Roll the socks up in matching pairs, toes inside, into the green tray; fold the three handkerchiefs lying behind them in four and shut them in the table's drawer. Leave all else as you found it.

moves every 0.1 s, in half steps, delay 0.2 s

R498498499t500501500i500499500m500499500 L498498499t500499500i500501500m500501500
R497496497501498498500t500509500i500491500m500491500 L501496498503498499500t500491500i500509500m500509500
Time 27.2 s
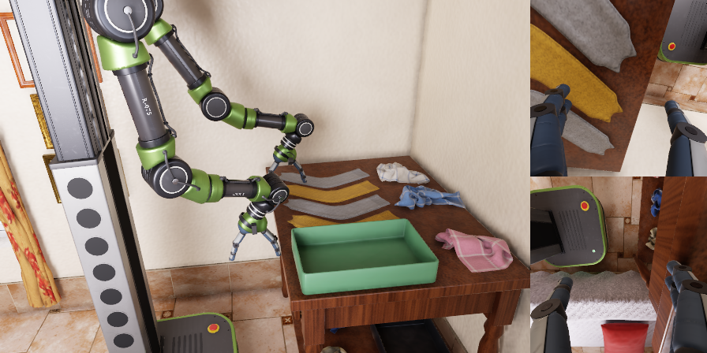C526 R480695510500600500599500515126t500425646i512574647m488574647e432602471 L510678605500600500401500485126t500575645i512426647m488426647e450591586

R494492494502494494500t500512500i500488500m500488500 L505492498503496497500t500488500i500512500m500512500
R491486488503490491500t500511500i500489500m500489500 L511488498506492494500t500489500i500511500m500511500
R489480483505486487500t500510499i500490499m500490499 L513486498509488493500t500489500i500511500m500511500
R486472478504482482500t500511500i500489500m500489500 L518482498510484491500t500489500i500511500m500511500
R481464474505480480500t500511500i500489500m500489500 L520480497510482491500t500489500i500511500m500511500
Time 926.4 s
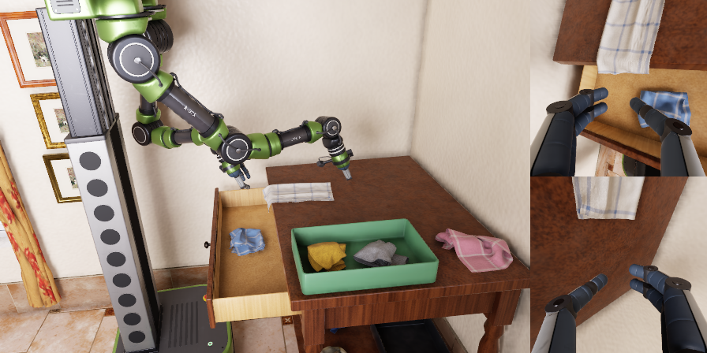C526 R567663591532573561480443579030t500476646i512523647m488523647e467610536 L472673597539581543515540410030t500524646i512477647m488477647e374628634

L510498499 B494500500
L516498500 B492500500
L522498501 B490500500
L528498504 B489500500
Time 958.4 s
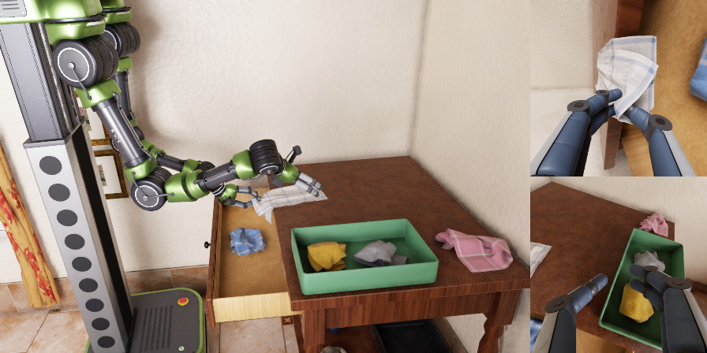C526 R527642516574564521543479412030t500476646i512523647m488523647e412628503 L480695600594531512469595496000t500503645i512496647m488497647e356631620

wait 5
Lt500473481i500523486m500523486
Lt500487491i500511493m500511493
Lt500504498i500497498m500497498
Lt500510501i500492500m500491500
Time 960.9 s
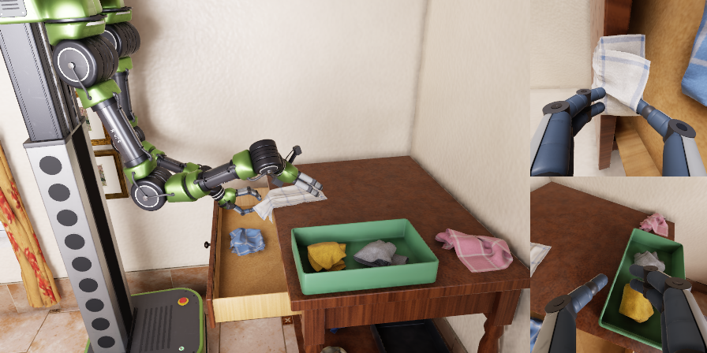C526 R527642516574564521543479412030t500476646i512523647m488523647e412628503 L479700600594531512470595496038t500528645i512473647m488473647e357631620

L484522500501500490500t500501500
L484520498502502488500
L482518497502502488500
L480516497502500486500
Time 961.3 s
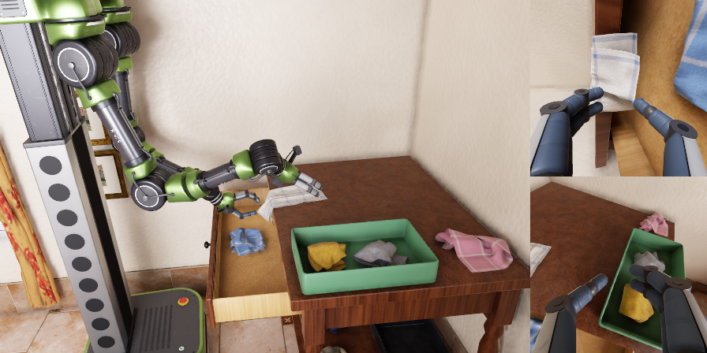C526 R527642516574564521543479412030t500476646i512523647m488523647e412628503 L477704600596526512474596497042t500530645i512471647m488471647e357631620

L482512497502500488500
L482510497501500490500
L488504498501502492500
L492502499
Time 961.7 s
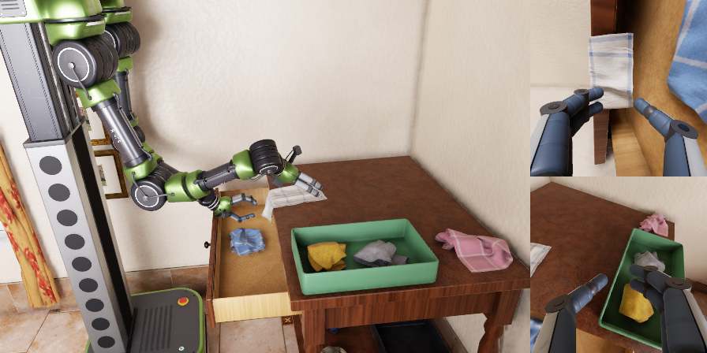C526 R527642516574564521543479412030t500476646i512523647m488523647e412628503 L475706600597520512480598498042t500530645i512471647m488471647e357631621

hold
L494502501
hold
hold
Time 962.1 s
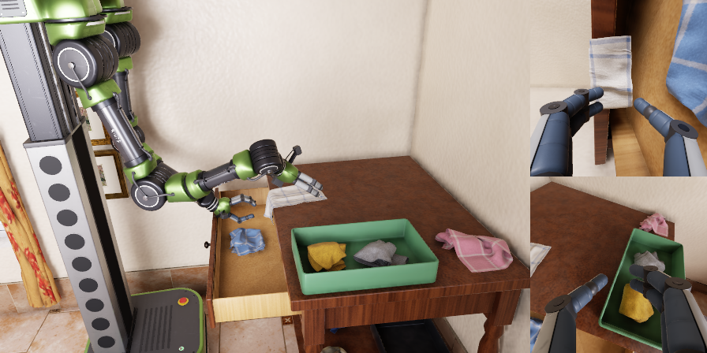C526 R527642516574564521543479412030t500476646i512523647m488523647e412628503 L474706599598518511482598498042t500530645i512471647m488471647e356631621

hold
hold
hold
hold
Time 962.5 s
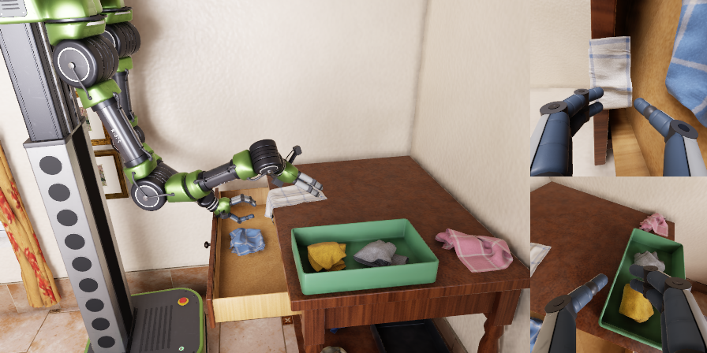C526 R527642516574564521543479412030t500476646i512523647m488523647e412628503 L474706599598519511482598498042t500530645i512471647m488471647e356631621

hold
hold
hold
hold
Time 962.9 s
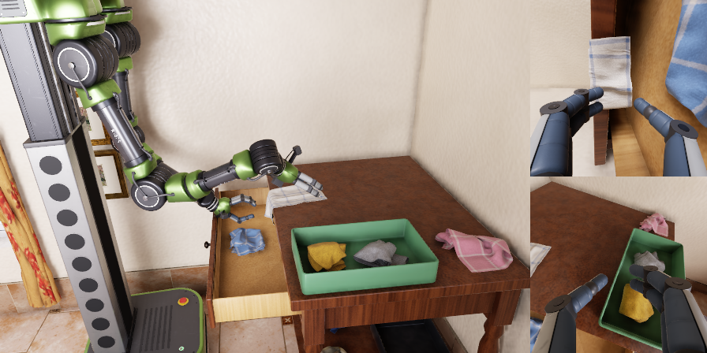C526 R527642516574564521543479412030t500476646i512523647m488523647e412628503 L474706599598519511482598498042t500530645i512471647m488471647e356631621

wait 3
L496500501500498502500
L498502502499498508500
L500500500498498514500
L502498498497498520500
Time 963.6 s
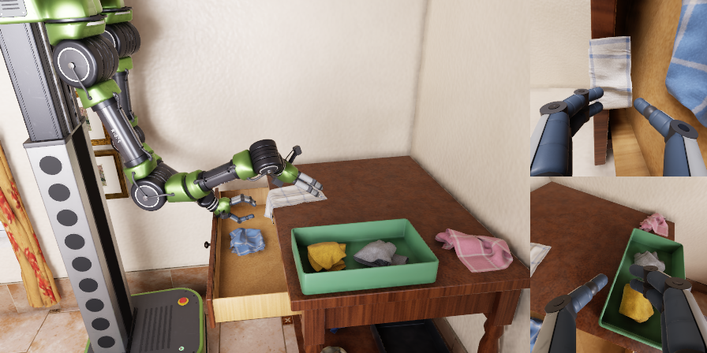C526 R527642516574564521543479412030t500476646i512523647m488523647e412628503 L474706599598519511481598498042t500530645i512471647m488471647e356631621

L507498497497500522500
L509498495496500524500
L507500495497500522500
L505498495497500520500
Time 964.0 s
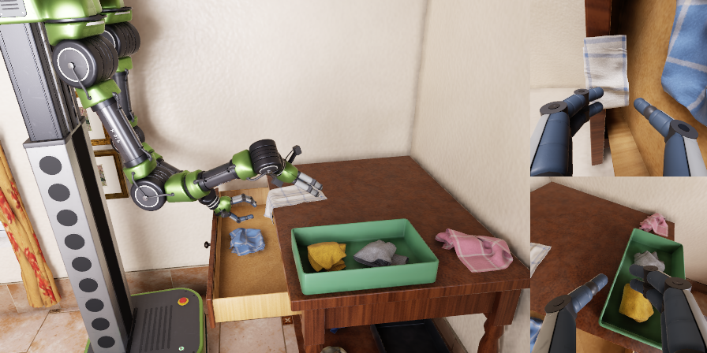C526 R527642516574564521543479412030t500476646i512523647m488523647e412628503 L474707599595528512473596497042t500530645i512471647m488471647e356631621

L503500496498500514500
hold
hold
hold
